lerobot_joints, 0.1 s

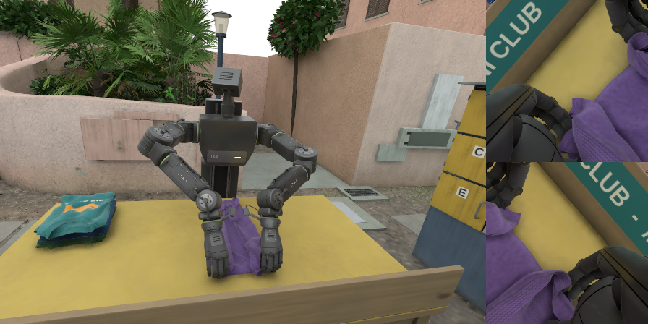R joints 97 21 -123 75 73 -39 60, 660 -81 795, -4 -1 -100, 98 18 -4, 32, tips 12 17 104, 18 61 105, 3 61 105, -10 61 102, -23 62 92. L joints 85 19 -101 71 60 -54 55, 660 60 794, -5 1 -100, -98 17 5, 32, tips 13 -17 104, 17 -62 105, 3 -62 105, -11 -61 102, -24 -63 92. Torso joints 620. Base. Camera 1220 -166 1329, -92 22 -32, 21 98 7
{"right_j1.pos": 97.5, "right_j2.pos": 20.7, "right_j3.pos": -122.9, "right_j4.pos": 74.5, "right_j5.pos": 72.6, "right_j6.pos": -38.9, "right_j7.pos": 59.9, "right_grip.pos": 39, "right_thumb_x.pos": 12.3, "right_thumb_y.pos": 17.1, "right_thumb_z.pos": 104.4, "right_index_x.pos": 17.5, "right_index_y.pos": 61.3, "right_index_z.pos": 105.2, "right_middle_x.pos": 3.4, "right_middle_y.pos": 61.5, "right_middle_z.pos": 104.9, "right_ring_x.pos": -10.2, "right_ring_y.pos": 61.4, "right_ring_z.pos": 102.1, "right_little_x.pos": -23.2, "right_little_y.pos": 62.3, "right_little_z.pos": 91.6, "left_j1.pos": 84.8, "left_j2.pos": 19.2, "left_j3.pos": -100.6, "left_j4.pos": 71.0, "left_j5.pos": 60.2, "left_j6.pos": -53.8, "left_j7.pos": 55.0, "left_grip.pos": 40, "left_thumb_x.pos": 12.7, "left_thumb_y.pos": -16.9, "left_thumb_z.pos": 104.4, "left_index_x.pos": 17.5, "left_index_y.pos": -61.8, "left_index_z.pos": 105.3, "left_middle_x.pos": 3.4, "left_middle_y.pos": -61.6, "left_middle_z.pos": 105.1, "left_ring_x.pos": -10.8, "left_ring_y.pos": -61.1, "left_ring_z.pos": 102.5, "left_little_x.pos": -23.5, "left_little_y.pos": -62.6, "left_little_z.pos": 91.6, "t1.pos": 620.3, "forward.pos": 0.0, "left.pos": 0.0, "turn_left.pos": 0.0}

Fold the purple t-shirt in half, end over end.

{"right_j1.pos": 97.4, "right_j2.pos": 20.9, "right_j3.pos": -123.1, "right_j4.pos": 75.2, "right_j5.pos": 72.3, "right_j6.pos": -39.1, "right_j7.pos": 60.2, "right_grip.pos": 30, "right_thumb_x.pos": 12.3, "right_thumb_y.pos": 21.6, "right_thumb_z.pos": 104.4, "right_index_x.pos": 17.5, "right_index_y.pos": 56.9, "right_index_z.pos": 105.1, "right_middle_x.pos": 3.4, "right_middle_y.pos": 57.5, "right_middle_z.pos": 104.9, "right_ring_x.pos": -10.2, "right_ring_y.pos": 56.5, "right_ring_z.pos": 102.1, "right_little_x.pos": -23.2, "right_little_y.pos": 57.5, "right_little_z.pos": 91.6, "left_j1.pos": 84.6, "left_j2.pos": 19.5, "left_j3.pos": -100.7, "left_j4.pos": 71.8, "left_j5.pos": 60.0, "left_j6.pos": -54.1, "left_j7.pos": 55.5, "left_grip.pos": 30, "left_thumb_x.pos": 12.6, "left_thumb_y.pos": -20.3, "left_thumb_z.pos": 104.3, "left_index_x.pos": 17.5, "left_index_y.pos": -57.2, "left_index_z.pos": 105.2, "left_middle_x.pos": 3.4, "left_middle_y.pos": -56.7, "left_middle_z.pos": 105.1, "left_ring_x.pos": -10.8, "left_ring_y.pos": -55.2, "left_ring_z.pos": 102.5, "left_little_x.pos": -23.5, "left_little_y.pos": -57.3, "left_little_z.pos": 91.6, "t1.pos": 619.8, "forward.pos": -0.1, "left.pos": -0.1, "turn_left.pos": 0.0}
